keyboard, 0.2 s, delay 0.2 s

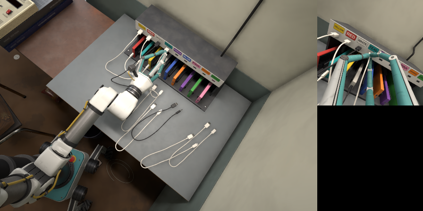R 79 693 451, 53 7 84, 85 0 -53, 1, tips 0 -7 199, 6 1 199, -7 3 200. Base. Camera 841, 8 95 31, 100 -8 0

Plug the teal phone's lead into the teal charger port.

> a4 f2 s4 z31 thumb 0 -1 1 index 2 2 2 middle -2 1 2
